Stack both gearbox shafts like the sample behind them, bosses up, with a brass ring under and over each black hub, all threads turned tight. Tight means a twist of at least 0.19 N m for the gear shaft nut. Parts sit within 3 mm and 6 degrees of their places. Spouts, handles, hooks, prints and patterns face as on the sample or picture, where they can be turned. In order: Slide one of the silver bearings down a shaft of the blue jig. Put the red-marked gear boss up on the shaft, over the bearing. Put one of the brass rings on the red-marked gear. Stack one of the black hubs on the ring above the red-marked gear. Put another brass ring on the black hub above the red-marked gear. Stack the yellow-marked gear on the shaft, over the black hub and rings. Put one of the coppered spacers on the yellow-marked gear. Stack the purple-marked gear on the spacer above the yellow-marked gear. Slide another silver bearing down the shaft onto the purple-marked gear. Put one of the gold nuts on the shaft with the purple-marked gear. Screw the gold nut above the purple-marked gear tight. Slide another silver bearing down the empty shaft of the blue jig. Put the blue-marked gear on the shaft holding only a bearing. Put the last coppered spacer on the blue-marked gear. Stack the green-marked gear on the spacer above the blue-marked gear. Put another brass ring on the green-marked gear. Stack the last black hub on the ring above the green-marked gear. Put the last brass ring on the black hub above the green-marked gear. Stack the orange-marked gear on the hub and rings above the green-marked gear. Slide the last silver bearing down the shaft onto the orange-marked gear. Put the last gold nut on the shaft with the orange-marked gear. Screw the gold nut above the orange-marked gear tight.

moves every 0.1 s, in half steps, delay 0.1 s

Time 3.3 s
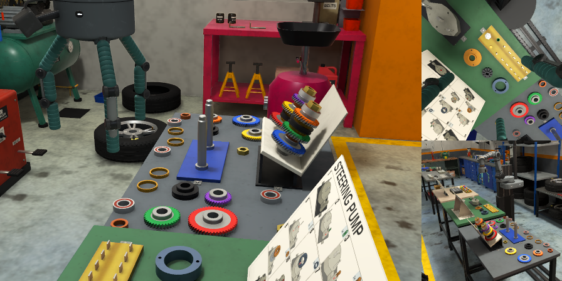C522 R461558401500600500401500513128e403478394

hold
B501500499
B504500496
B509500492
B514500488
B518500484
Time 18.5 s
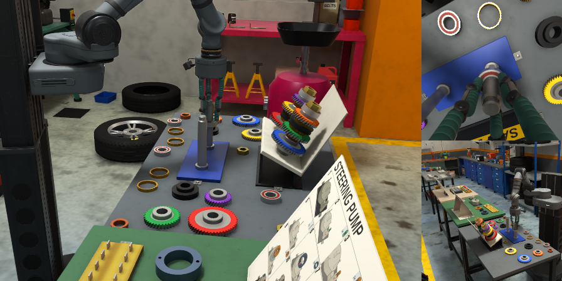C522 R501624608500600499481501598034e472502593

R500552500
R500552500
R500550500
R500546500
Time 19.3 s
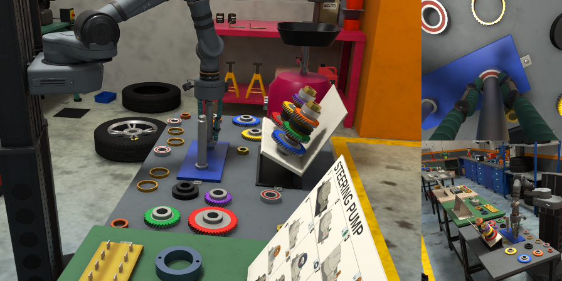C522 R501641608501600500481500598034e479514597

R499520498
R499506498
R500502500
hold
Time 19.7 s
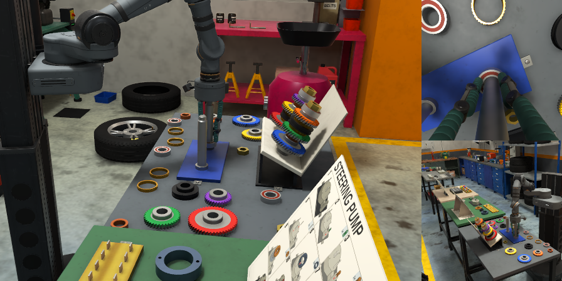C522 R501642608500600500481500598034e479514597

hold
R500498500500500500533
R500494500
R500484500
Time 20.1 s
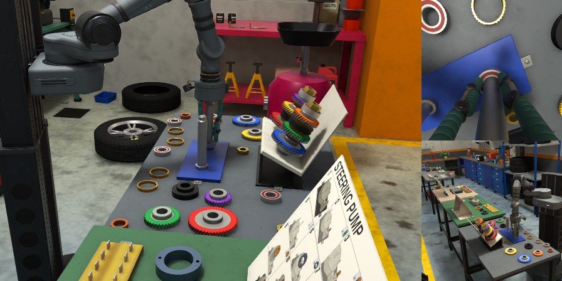C522 R501641608500600500481500598034e479514597

R500472500
R500450500
R500430497
R499410493
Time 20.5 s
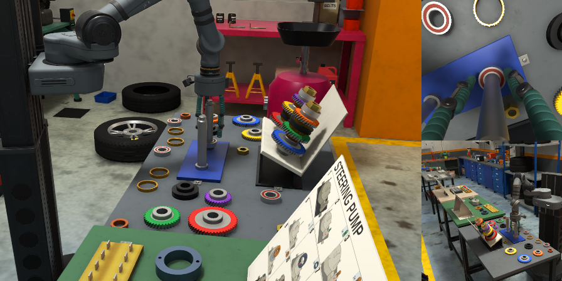C522 R501635608500600500481500598064e477509595

R499398490
R500392487
R500396484
R502404477
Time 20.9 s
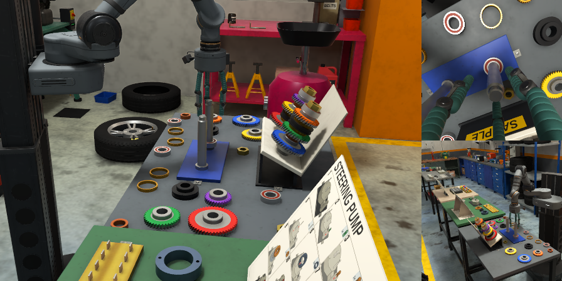C522 R501614606501600500481500598067e467495589

R503414466
R501438443
R502462422
R503484405
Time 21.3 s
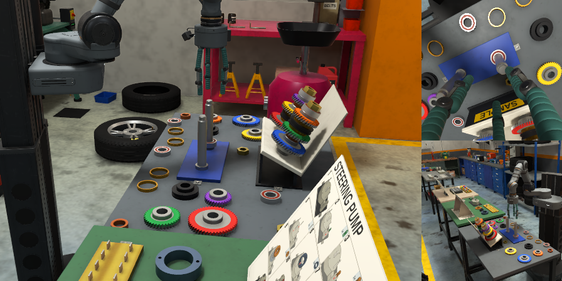C522 R501596599501600500481500598067e457487581

R502496395
R503500390
R504500391500500500497
R504500391e494510441
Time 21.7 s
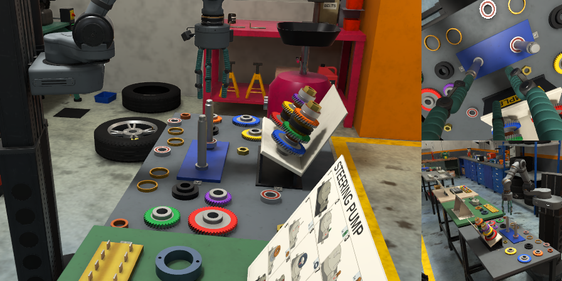C522 R501594578500600500481500598067e454486570

R504502391e496512443
R502510395e502514448
R502522401e508516451
R503538405497500500500e515524450
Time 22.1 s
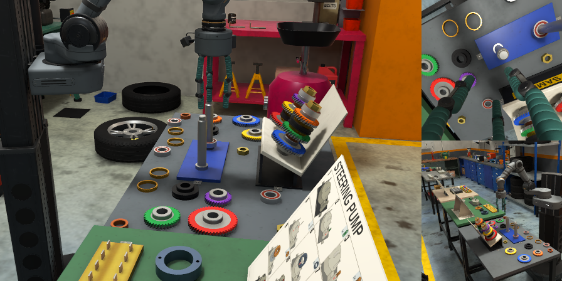C522 R502595555500600501481499598064e454488558

R504550410
R504560412
R503566415
R502568416
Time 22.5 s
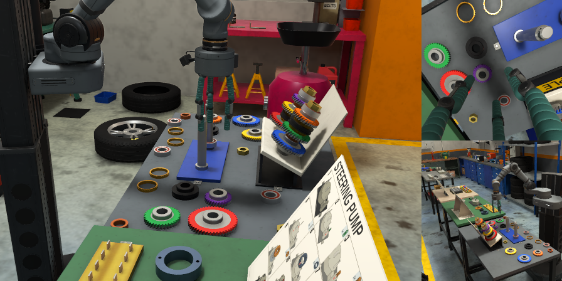C522 R503605535499600500481500598064e458495546

R502568416
R503568415
R503568415
R503568415
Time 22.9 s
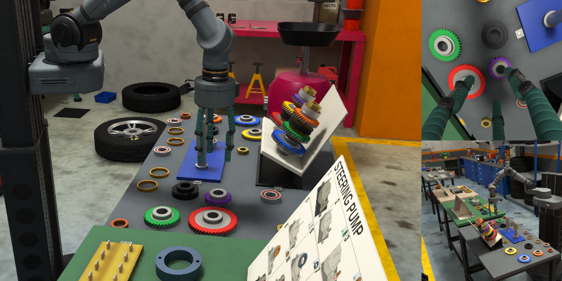C522 R503620517499600500481499598064e464506534

R503566421
R504562431
R503556445
R504540468
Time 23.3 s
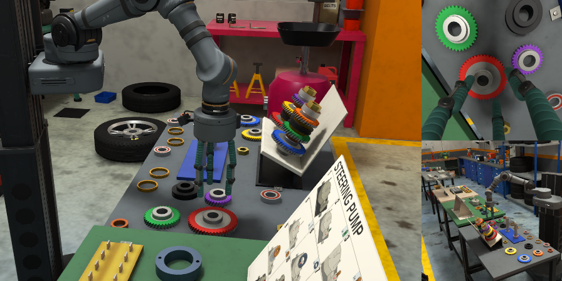C522 R504634500499600501481499598064e467520522

R504526483
R503512495
hold
hold
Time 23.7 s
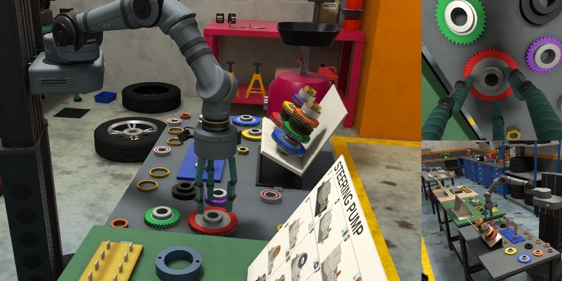C522 R504640495500600500481500598064e468527519

hold
R500518500
R500534500
R500538500
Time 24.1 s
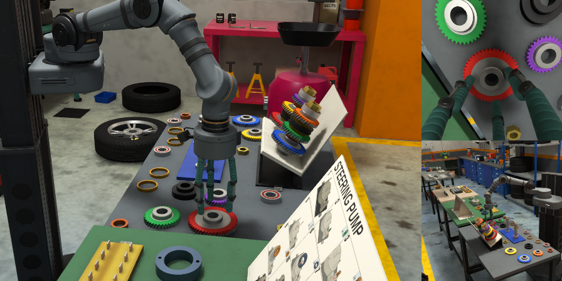C522 R504642495500600500481500598064e468527519

R502528499500500500476
R500516500
hold
hold
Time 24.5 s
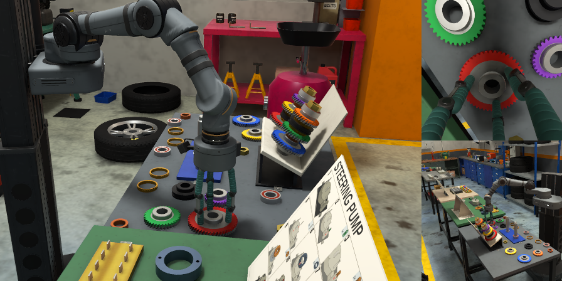C522 R504648495499600500481500598064e470532518

R501498502
R501490504
R501480510
R500464524
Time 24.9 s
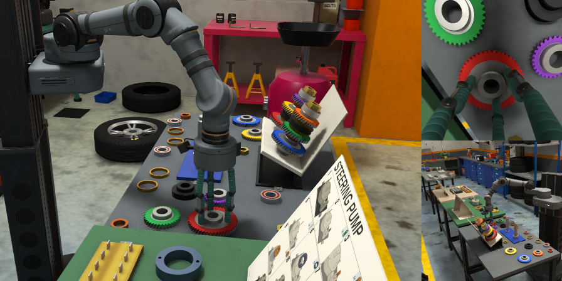C522 R504647495500600500481500598056e470532519

R498446541
R497434558
R496432572e484436546
R498432578e482434553
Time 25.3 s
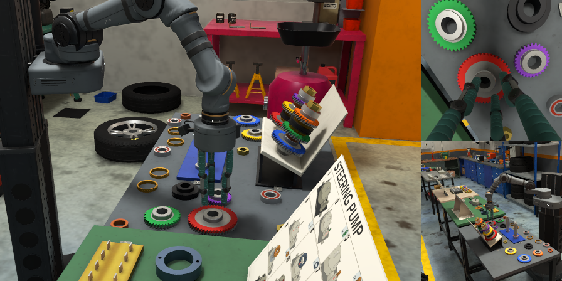C522 R504635505500600499481501598040e467517527

R497432579
R498432581
R500430582
R497430579
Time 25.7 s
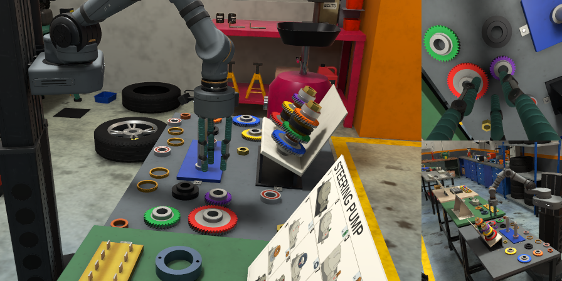C522 R503622520501600499481501598040e464506536

R497432579
R498434581
R498434584
R497442585
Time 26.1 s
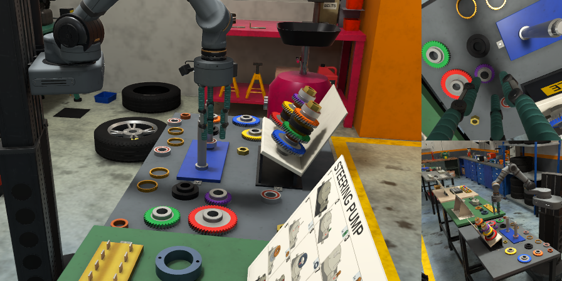C522 R503607537500600499481501598040e459495548

R496454588
R499470594
R498484599
R499494603
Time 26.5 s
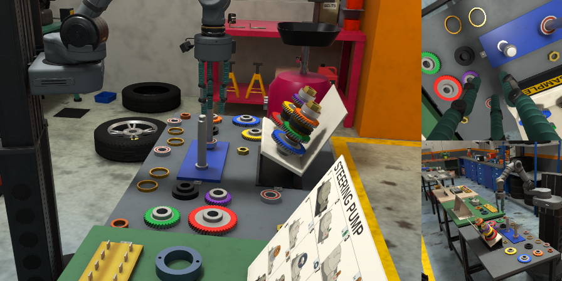C522 R502597556500600499481501598040e455488559

R498498605
R498500605e504502547
R498500605
R497500603
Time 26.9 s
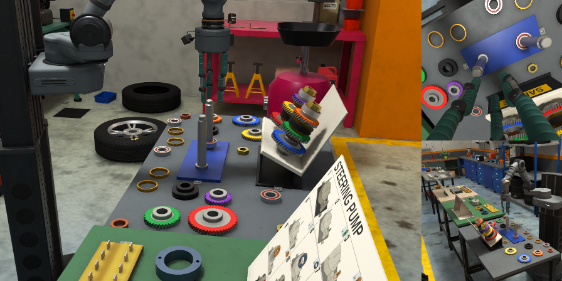C522 R502596578500600499481501598040e455487570

R498500605
R499502596
R498500581
R497500555
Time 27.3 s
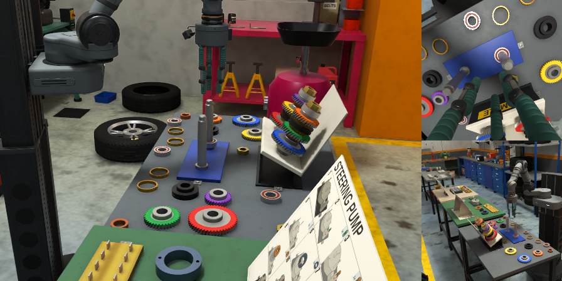C522 R501596600500600499481501598040e457487582

R499500533
R499500514
hold
R500500500
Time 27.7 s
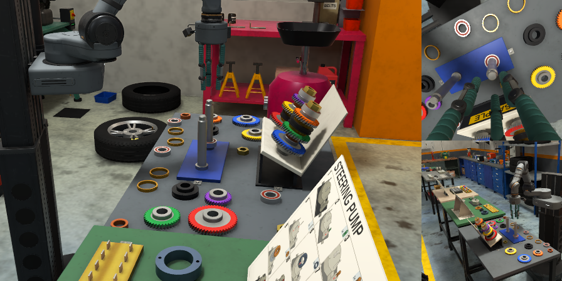C522 R501596608500600499481501598040e458488587

hold
R500500497500500500524
R501500489
R500502476
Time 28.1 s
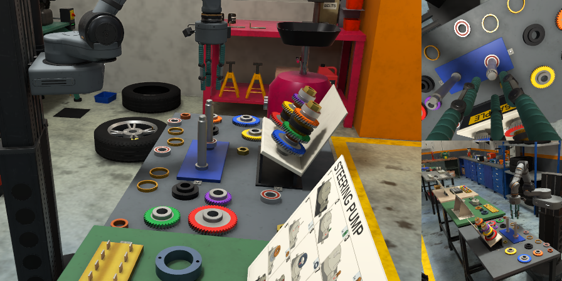C522 R501596608500600499481500598043e458488587

R501506452
R502508429
R504508410
R502510398
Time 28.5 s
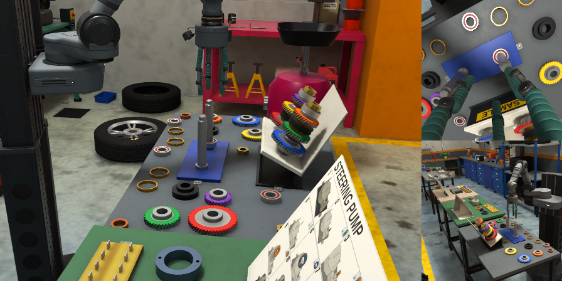C522 R501597597500600500481500598064e458487581

R502510395
R502510395
R502510395
R502512395
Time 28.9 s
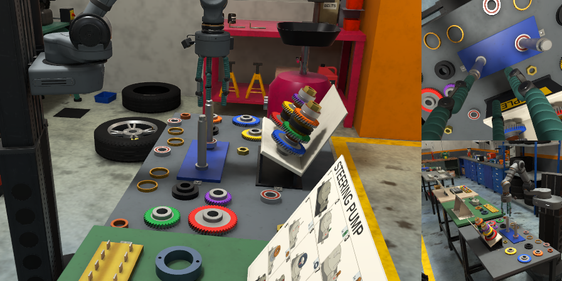C522 R502600572499600500481500598064e457488567

R503518397
R505524401
R504536404
R503544408
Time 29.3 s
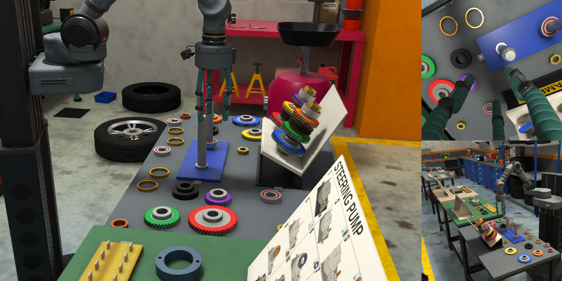C522 R502604553499600500481500598064e458491558

R502552411
R504556412499500498500e516546442
R504560412
R501558412
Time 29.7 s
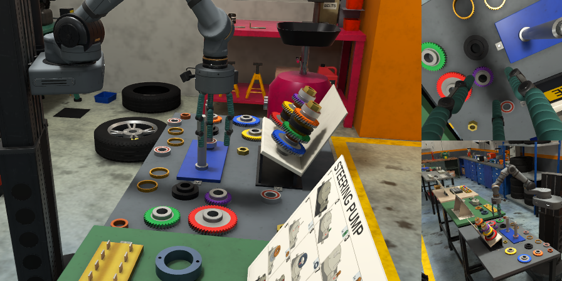C522 R503615533499600500481499598064e463499546

R502558414
R503558415
R505558414
R502558414
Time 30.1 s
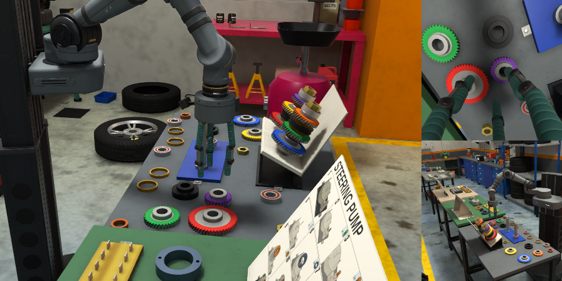C522 R503628515499600501480499598064e466510533

R502552422
R504544434
R505530454
R502520472
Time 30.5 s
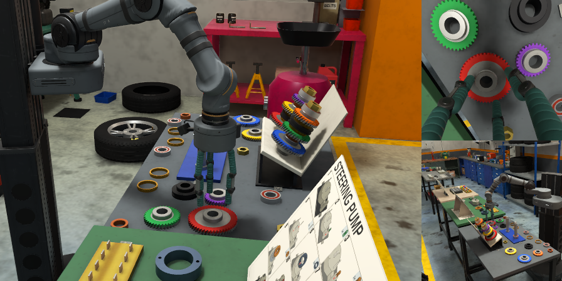C522 R504639499499600501481499598064e468523522

R502508487
hold
hold
hold
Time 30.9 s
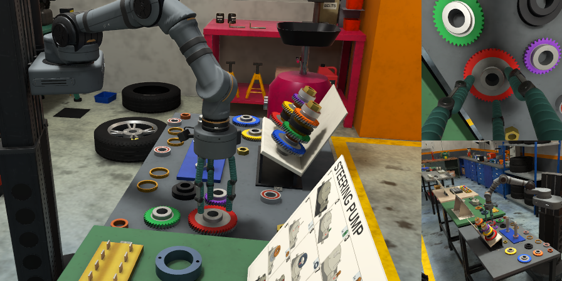C522 R504641496500600500481500598064e468527520

R500516503
R500532503
R501536502
R500528500500500500476
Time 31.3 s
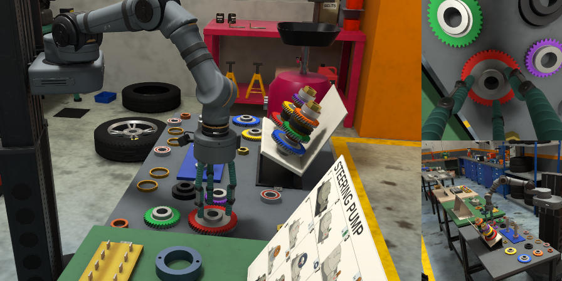C522 R504645497500600500480500598064e469529520

R498518501
hold
hold
hold
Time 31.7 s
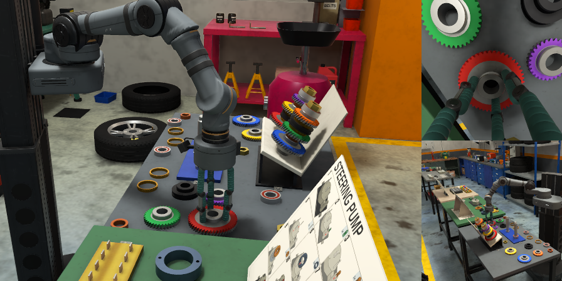C522 R504648497500600500480500598048e470532519

R500490503
R499478508
R500456521
R500434537499500498490
